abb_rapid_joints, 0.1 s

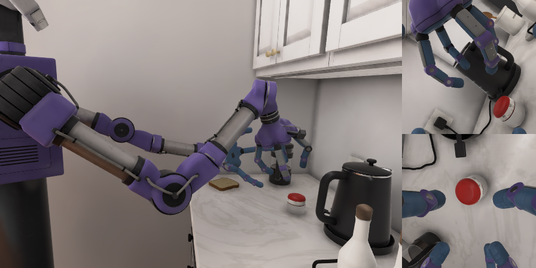R joints 45 16 87 62 -137 -81, 747 -397 1094, 43 -9 -90, -55 76 -34, 86, tips 0 -53 179, 53 0 179, 0 53 179, -53 1 179. L joints 60 -20 16 118 -83 -5, 735 -263 1093, 6 -99 14, -97 -9 -21, 195, tips 0 110 179, 110 0 179, 0 -110 179, -109 0 179. Camera 30 -904 1350, 57 80 -18, 82 -57 3
T_ROB_R: MoveAbsJ [45.5,15.7,87.0,61.5,-136.6,-80.9], vmax, fine, tool0;
T_ROB_R: g_MoveTo 86.3;
T_ROB_R: Set_thumb [0.0,-52.7,178.7];
T_ROB_R: Set_index [53.1,0.3,178.6];
T_ROB_R: Set_middle [0.1,53.2,178.7];
T_ROB_R: Set_ring [-52.9,0.5,178.6];
T_ROB_L: MoveAbsJ [60.0,-19.7,16.3,117.6,-83.1,-4.6], vmax, fine, tool0;
T_ROB_L: g_MoveTo 195.4;
T_ROB_L: Set_thumb [0.0,109.7,178.9];
T_ROB_L: Set_index [109.8,0.0,178.8];
T_ROB_L: Set_middle [0.0,-109.8,178.8];
T_ROB_L: Set_ring [-109.3,-0.2,179.0];

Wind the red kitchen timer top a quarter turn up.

Stop;
